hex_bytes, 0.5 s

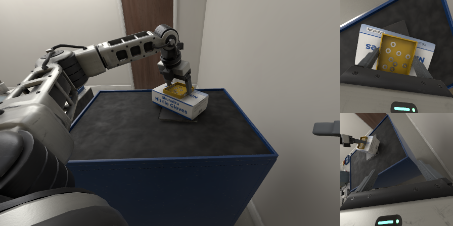R 303 176 169, -14 64 76, 92 37 -13, 110. L 37 255 551, 24 93 30, 78 0 -62, 90. Camera 1312, 0 57 82, 100 0 0

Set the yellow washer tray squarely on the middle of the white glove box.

8008008008008008000007F77FA81B7ED7F27F8010
